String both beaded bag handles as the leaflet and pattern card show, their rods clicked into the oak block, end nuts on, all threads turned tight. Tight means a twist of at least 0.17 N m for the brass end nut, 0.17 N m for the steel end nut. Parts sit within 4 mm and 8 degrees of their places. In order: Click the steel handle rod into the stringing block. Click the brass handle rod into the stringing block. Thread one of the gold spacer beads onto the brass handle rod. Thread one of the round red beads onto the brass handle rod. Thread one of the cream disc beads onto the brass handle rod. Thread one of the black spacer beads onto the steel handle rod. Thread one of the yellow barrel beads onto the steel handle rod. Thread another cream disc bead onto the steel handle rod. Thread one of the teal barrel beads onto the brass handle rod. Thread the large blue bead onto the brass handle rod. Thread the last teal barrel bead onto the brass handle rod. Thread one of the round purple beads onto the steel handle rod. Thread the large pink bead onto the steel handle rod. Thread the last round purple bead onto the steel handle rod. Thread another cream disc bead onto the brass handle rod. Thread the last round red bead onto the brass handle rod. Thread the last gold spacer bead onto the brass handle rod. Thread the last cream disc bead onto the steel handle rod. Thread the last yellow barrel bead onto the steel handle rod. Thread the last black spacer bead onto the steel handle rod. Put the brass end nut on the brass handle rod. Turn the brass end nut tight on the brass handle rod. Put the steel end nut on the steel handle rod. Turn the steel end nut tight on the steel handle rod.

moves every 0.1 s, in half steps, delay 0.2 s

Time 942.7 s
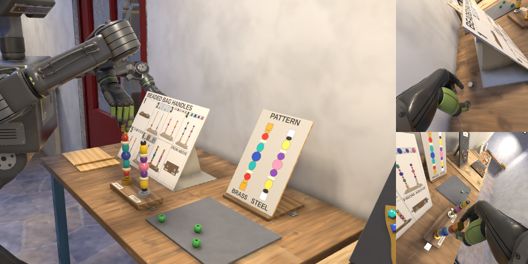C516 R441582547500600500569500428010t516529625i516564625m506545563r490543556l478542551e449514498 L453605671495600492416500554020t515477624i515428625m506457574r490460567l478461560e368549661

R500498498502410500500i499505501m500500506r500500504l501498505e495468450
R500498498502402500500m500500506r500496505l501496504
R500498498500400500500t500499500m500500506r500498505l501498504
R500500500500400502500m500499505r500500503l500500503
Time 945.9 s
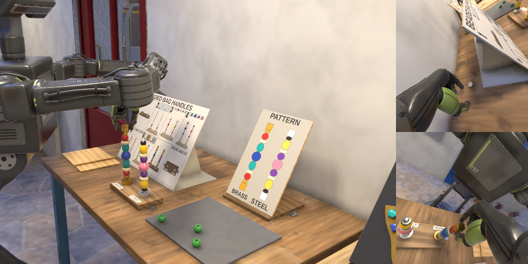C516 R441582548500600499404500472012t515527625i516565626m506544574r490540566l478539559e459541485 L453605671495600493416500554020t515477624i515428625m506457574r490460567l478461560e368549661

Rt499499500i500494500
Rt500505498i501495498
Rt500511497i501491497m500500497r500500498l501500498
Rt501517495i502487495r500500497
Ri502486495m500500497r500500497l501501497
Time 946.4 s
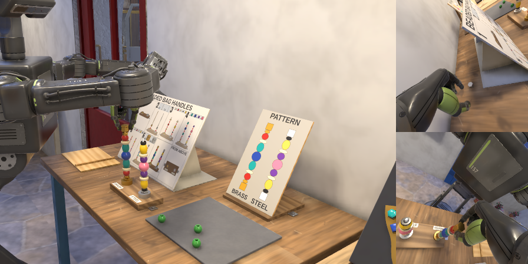C516 R441582548500600499404500472010t515528624i516561626m506544574r490540566l478539559e459541485 L453605671495600493416500554020t515477624i515428625m506457574r490460567l478461560e368549661

R498498498502516500500m500500497r500500497
R498498498502540500500t501515496m500500497r500500497l500500498
R498498498500566500500m500500497r500500497l500500498
R500498498500588500500e502492427
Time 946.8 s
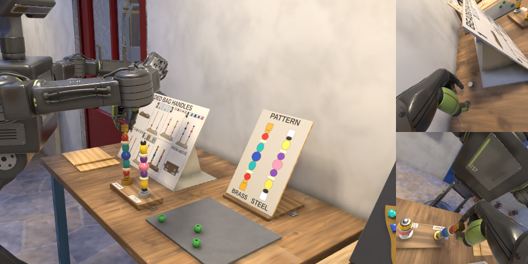C516 R441582548500600500402500481008t515529624i515561625m507544570r490540562l479540556e460542481 L453605671495600492416500554020t515477624i515428625m506457574r490460567l478461560e368549661

R500498498500598500500m500500497r500501497l500501498
R500498498500600500500
R500498500500600500500e485472417
R500498500500600498500t503515496m500500497r500501498l500501498
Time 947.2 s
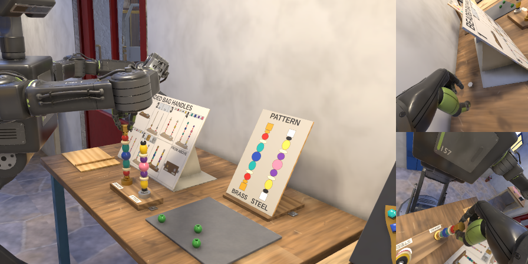C516 R442582548500600499412500547008t514530624i515561625m507544567r490541559l478541553e460540463 L453605671495600492416500554020t515477624i515428625m506457574r490460567l478461560e368548661

R500498498500594498500e476446443
R500498498502584500500e473432461
R500498498502578500500m500501499r500501499e467412480
R499498496500572500500
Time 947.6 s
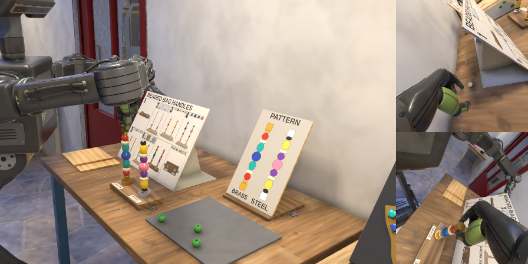C516 R442582548500600499458501591008t515530624i515561625m507544564r490542557l478542552e456532453 L453605671495600493416500554020t515477624i515428625m506457574r490460567l478461560e368549661

R499498496500570500500
R499498496500570500500e483450520
R499498496500572500500e505494524
R499498496500576500500e519518534
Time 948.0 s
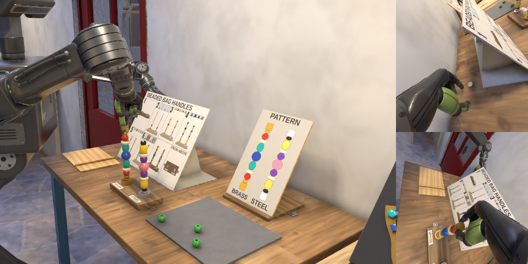C516 R442582548500600500513500599008t515530624i515561625m507545563r490543556l478542551e449514451 L453605671495600492416500554020t515477624i515428625m506457574r490460567l478461560e368549661

R499498496500582500500
R499498496498592500500
R499498496498598498500
R499498496500602498500e484462609
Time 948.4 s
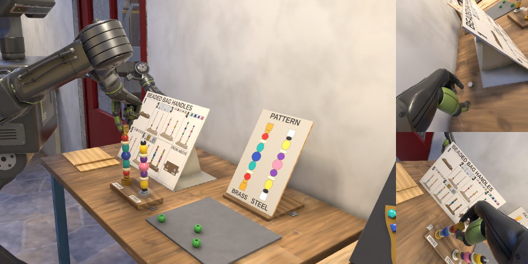C516 R442582548500600500565500576008t516530624i515562625m507545563r490543556l478542551e451513458 L453605671495600493416500554020t515477624i515428625m506457574r490460567l478461560e369549661

R499498496500604498500
R499498496498602500500e477480602
R499498496498600500500e491510588
R499498496500602498500e514552573
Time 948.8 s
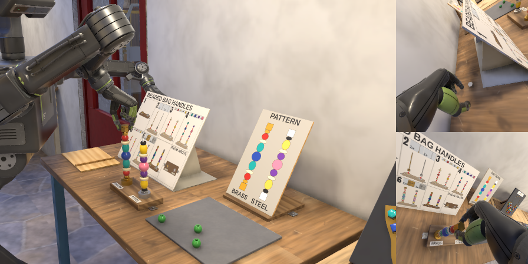C516 R442582548500600500600500510008t516530624i515561625m507545563r490543556l478542551e448505480 L453605671495600493416500554020t515477624i515428625m506457574r490460567l478461560e368549661

R497498496500592498500
R497498496498576500500
R497496496498552500500
R497496496500524500500
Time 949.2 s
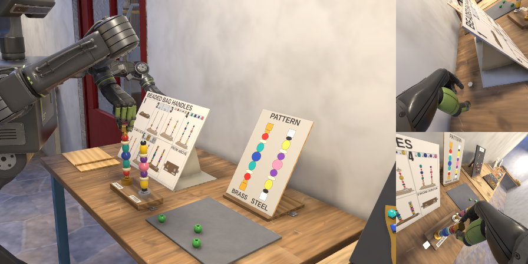C516 R442582548500600500579500439008t515530624i515561625m507545563r490543556l478542551e448512496 L453605671495600493416500554020t515477624i515428625m506457574r490460567l478461560e368549661

hold
hold
R497498496500500500500
Rt501512497i502488497
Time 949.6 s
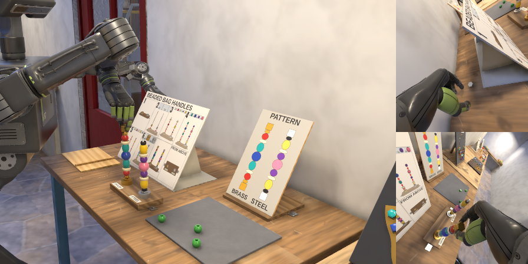C516 R442582548500600500563500422008t516530624i515561625m507545563r490543556l478542551e448513499 L453605671495600493416500554020t515477624i515428625m506457574r490460567l478461560e368549661

R499496496t500504499i501495499
R499494496500496500500t500499500i500501500
R497496496500478500500t500497500i499503500
R498496498502452500500t500496500i499505500
R500498498502428500500t500493500i500509500m500500503r500499504l500500502
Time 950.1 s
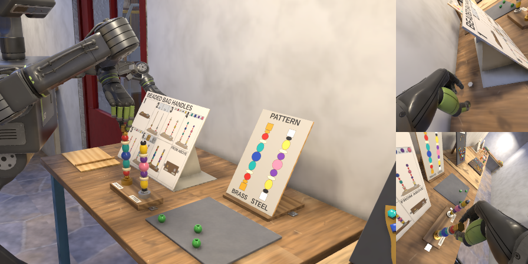C516 R442582548500600500566500424011t516528625i516562626m507545563r490543556l478542551e448512498 L453605671495600493416500554020t515477624i515428625m506457574r490460567l478461560e368549661

R500498498502410500500t500495500i500507500m500499507l501498505e508488453
R500500498500404500500t500498500m500499504r500497505l500499503
R500500498500402500500m499499507r500499505l500498505e514500423
R498500498502400502500r500499505l500499504
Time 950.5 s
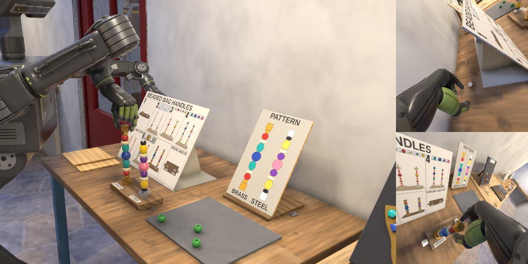C516 R442582548500600500596500473021t515522625i515571626m507544568r490541560l479540554e449511491 L453605671495600492416500554020t515477624i515428625m506457574r490460567l478461560e368549661

R498498498502402502500m500500505r500501503l501499503
R498498498502402500500m500500502r500500502l501500502e511534402
R498498500502402500500
R498498500502406502500
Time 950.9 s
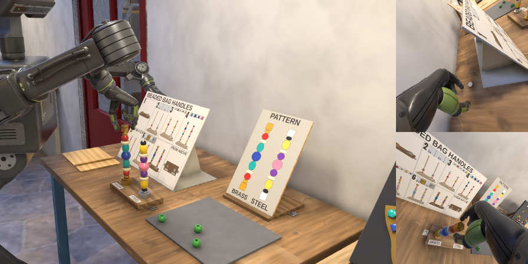C516 R442582548500600500584500555021t515522625i515572626m506543574r490540565l479539559e453515466 L453605671495600493416500554020t515477624i515428625m506457574r490460567l478461560e368549661

R498498498502412502500e499540432
R498498498502416502500
R498498500502422502500
R500498500502424502500
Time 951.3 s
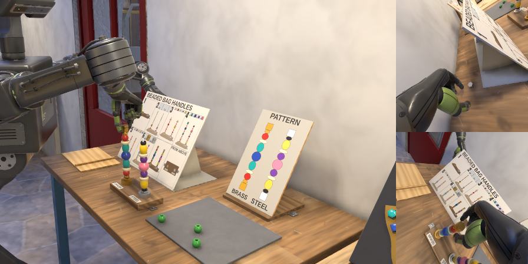C516 R442582548500600499530501596021t515522625i515572626m506543574r490540566l479539560e453524451 L453605671495600493416500554020t515477624i515428625m506457574r490460567l478461560e368549661

R500498498502426502500e508532501
R498498498502426500500
R498498498502422500500
R498500498500412500500
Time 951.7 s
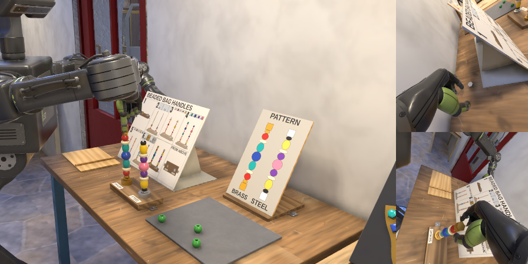C516 R442582548500600500481500598021t515522625i515572626m506543574r490540566l479539560e454530449 L453605671495600493416500554020t515477624i515428625m506457574r490460567l478461560e368549661

R498500498500404500500e521540570
R498498498502400500500
R497498496502400500500
R496500497500400500500e506508594
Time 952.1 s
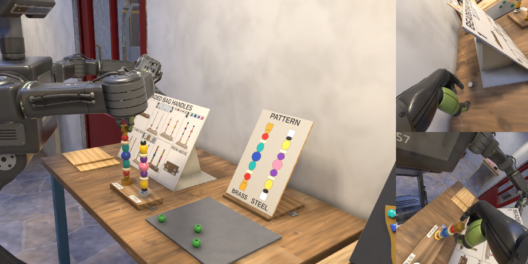C516 R442582548500600500423500564021t515522625i515572626m506543574r490540566l479539560e459540459 L453605671495600493416500554020t515477624i515428625m506457574r490460567l478461560e368549661

R497500496500408498500
R497498496500422498500
R497500496500444498500
R499500496500474498500
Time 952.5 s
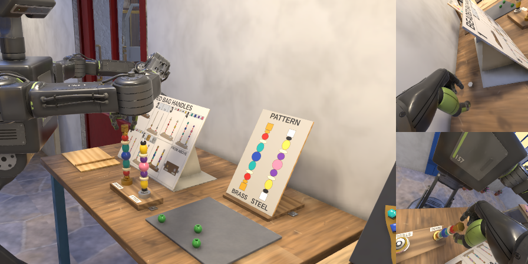C516 R441582548499600500400499491021t515522625i515572626m506543574r490540566l479539560e460544480 L453605671495600493416500554020t515477624i515428625m506457574r490460567l478461560e368549661

hold
hold
hold
hold
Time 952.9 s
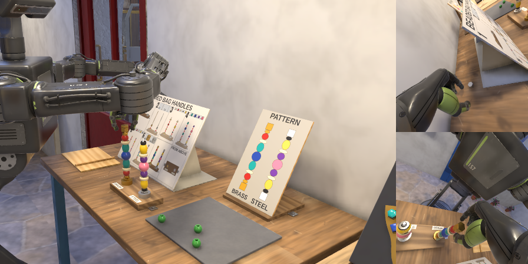C516 R441582548499600500402500480021t515522625i515572626m506543574r490540566l479539560e460545483 L453605671495600493416500554020t515477624i515428625m506457574r490460567l478461560e368549661

Rt500504500i500495500
Rt500506500i500494500
Ri500493500
Rt499505500i500493500
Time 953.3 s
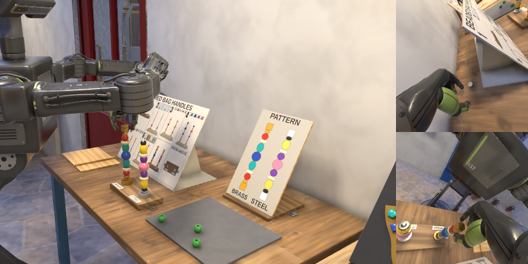C516 R441582548500600500402500480017t516524625i515569626m506543574r490540566l479539560e460544483 L453605671495600493416500554020t515477624i515428625m506457574r490460567l478461560e368549661

Rt499505500i500493500
Rt500500499i501493500
Rt500503499i500495499
R498498498t501509498i502491497m500500499r500500499l500500499
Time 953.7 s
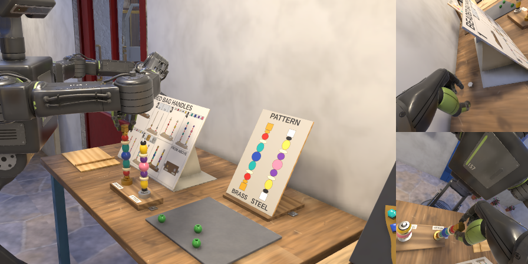C516 R441582548500600500402500480010t515527625i515562627m506543574r490540566l479539560e460544483 L453605671495600493416500554020t515477624i515428625m506457574r490460567l478461560e368549661

Rt501515496i502487495m500500497r500500497l500500497
Rt501517495i502485494
Rm500500497r500500497l501500497
R498498498500520500500i503484495m500500497r500500497l501501498
R498498498500546500500t501515496m500500497l501501498e503494463
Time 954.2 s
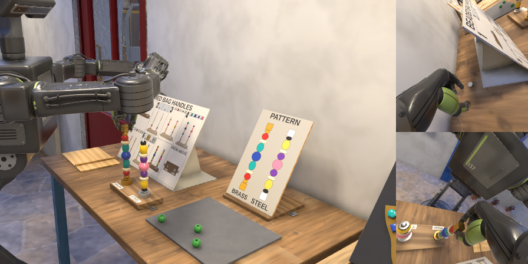C516 R441582548500600500402500480008t515529624i515561626m506544571r491540563l479539557e460544483 L453605671495600493416500554020t515477624i515428625m506457574r490460567l478461560e368549661

R500498498500570500500m500500497r500500497l500500498
R500498498500588498500
R500498498500596498500m500500497r499500497l500500498e495488418
R500498498500598500500
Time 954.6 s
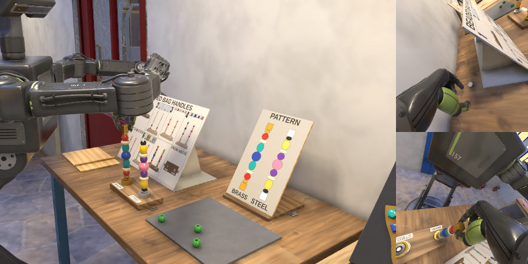C516 R442582548500600500404500529008t514529624i516561626m506544567r491540559l479540554e460544471 L453605671495600492416500554020t515477624i515428625m506457574r490460567l478461560e368549661

R500498498500600500500t504516496m500500497r500501498l500501498
R502498498500600500500e480456428
R500498498502592500500
R500498498502582498500m500501499r499501499l500501499e474422469
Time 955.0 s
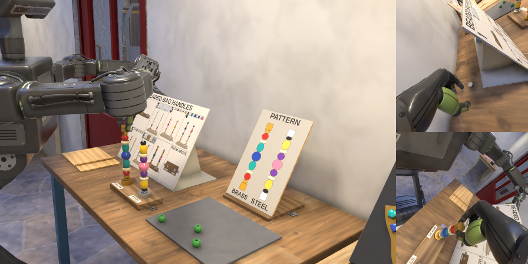C516 R442582548500600499450501587008t514529624i516561626m506544564r490541557l479541552e457537454 L453604671495600492416500554020t515477624i515428625m506457574r490460567l478461560e368549661

R499498496500576498500
R499498496500574500500
R499498496500572500500r500502500
R499500496498574500500e501480524
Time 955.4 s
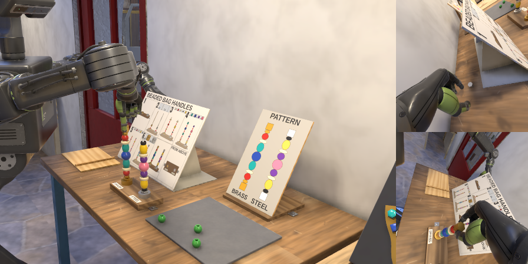C516 R442582548500600500501500600008t515529625i516561626m506545563r490541556l478542551e453525449 L453605671495600492416500554020t515477624i515428625m506457574r490460567l478461560e368549661

R497500496498582500500e521522538
R499500496500588500500
R499500496500592498500
R497498496498598498500
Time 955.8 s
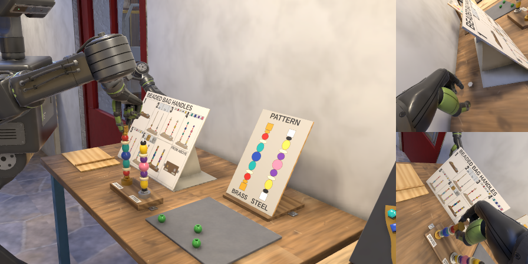C516 R442582548499600500556500583008t515530625i516561626m506545563r490543556l478542551e453521454 L453605671495600493416500554020t515477624i515428625m506457574r490460567l478461560e368549661

R497498496498600500500
R499498496498600500500e484466607
R499498496498600498500e475466602
R497498496498600498500
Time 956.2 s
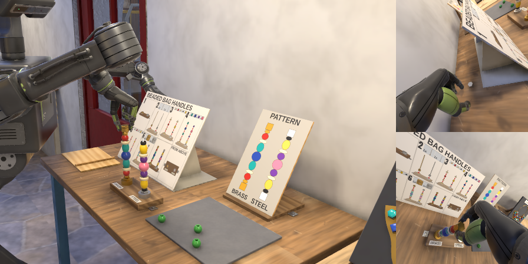C516 R442582548500600501597500524008t515529625i516561626m506545563r490543556l478542551e453515473 L453605671495600493416500554020t515477624i515428625m506457574r490460567l478461560e368549661

R497498496498600500500e488510578
R497498496500596500500t504516495r500500499
R497498496500580500500
R497498496500560500500
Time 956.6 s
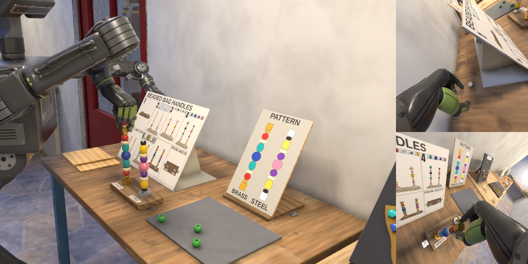C516 R442582548500600500587500450009t515529625i516561626m506545563r490543556l478542551e449512492 L453605671495600493416500554020t515477624i515428625m506457574r490460567l478461560e368549661

R498498498500532500500
R498498498500510500500
hold
hold
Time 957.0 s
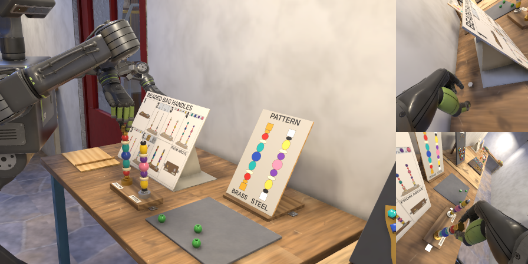C516 R442582548500600500563500422009t516529625i516561626m506545563r490543556l478542551e448514498 L453605671495600493416500554020t515477624i515428625m506457574r490460567l478461560e368549661

R498496498t503511497i501489496
R498494498500494500500t501503499i500497499
R500496498500474500500t500499500i500501500
R500496498500450500500t500497500i500503500
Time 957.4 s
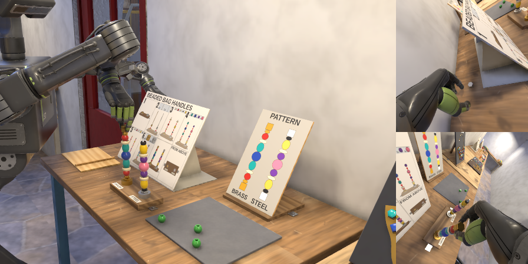C516 R442582548500600500563500422009t516529625i516561626m506545563r490543556l478542551e448514499 L453605671495600493416500554020t515477624i515428625m506457574r490460567l478461560e368549661

R500496498502426500500t499495500i500506500m500500501r500500501
R499498496502410502500t499491499i500511499m500501504r500499502l500499501e505482449
R499500496500402502500t499494500i499509499m500500505r500498506l500498505
R498500498500402500500t499499500i499504500m500500506r500499504l500499504
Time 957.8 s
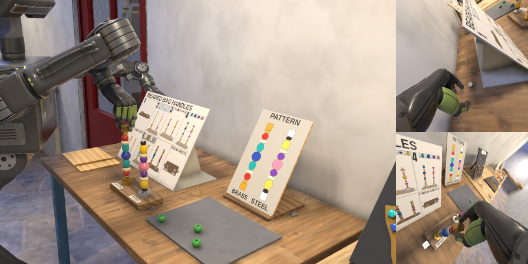C516 R442582548500600500594500466019t516523625i516568626m506545565r490542557l478541551e450511490 L453605671495600492416500554020t515477624i515428625m506457574r490460567l478461560e368549661

R498500498502402500500m500499505l501499506e515514413
R498498498502402502500i500498500m500499505r500498503
R498498498502402502500t500501500m500500502r500498504l501499504
R498498498502402500500t500501500m500500502l500500502e505540404
